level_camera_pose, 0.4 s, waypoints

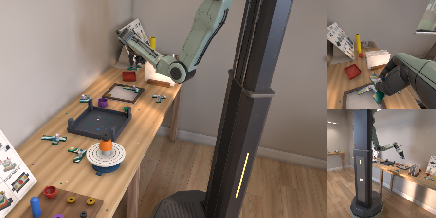R -113 661 1678, -26 89 37, 82 0 58, 2, tips 20 41 149, 21 70 150, 9 53 77, -13 52 68. Base. Camera 1678, 4 49 87, 100 -8 0
R472665669474589537582500558002t500500500i500500500m500500500r500500500 B500500500

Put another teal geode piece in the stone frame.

R472692669474589537582500558001t501507498i501493498
